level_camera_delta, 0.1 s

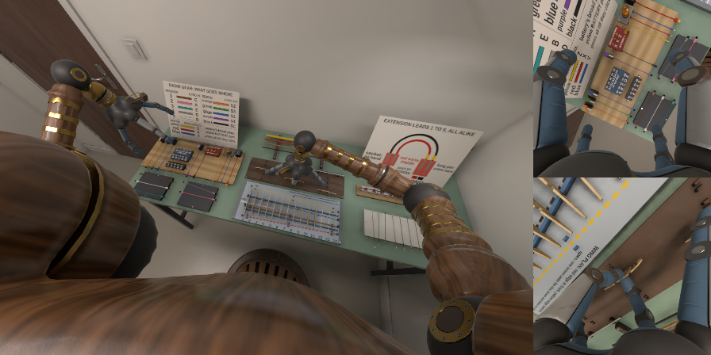R 142 789 447, 0 100 0, 23 0 97, 0, tips 0 -10 179, 142 0 161, 0 9 179, -143 0 161. L -487 572 561, 32 94 13, 79 -18 -59, 195, tips 0 110 179, 110 0 179, 0 -110 179, -110 0 179. Base. Camera 1635, 0 87 50, 100 0 0

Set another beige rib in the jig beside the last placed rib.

R500500500t500506498i497500502m500495497r503500502 L500500500 B500500500
